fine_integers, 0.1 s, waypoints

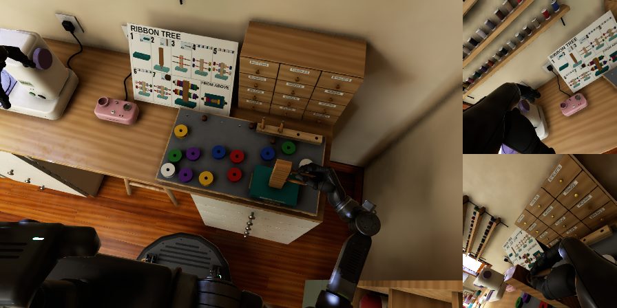R 395 -403 214, 8 100 -1, 99 -8 -6, 0, tips 15 38 124, 23 52 125, 6 55 125, -10 43 57, -21 41 52. L 412 322 469, 0 0 -100, -100 0 0, 96, tips 15 12 123, 24 -105 124, 6 -106 125, -10 -40 66, -22 -39 60. Base. Camera 72 -250 1059, 38 7 -92, 17 -99 0
39497,-40255,21419,-13040,-11304,-12125,5,1475,3823,12424,2336,5155,12548,563,5501,12511,-983,4283,5713,-2149,4106,5205,41189,32199,46857,22190,-22196,-17,9600,1508,1230,12299,2391,-10537,12435,593,-10618,12530,-990,-4036,6619,-2167,-3942,5950,0,0,0

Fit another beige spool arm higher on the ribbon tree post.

39516,-39645,21447,-13045,-11293,-12128,28,1436,4405,12237,2270,4942,12474,562,5089,12392,-1001,4338,5629,-2112,4102,5220,41248,32163,46846,22205,-22207,1,9600,1504,1201,12308,2259,-10566,12423,549,-10619,12530,-988,-4041,6604,-2140,-3948,6021,-7,-9,-2
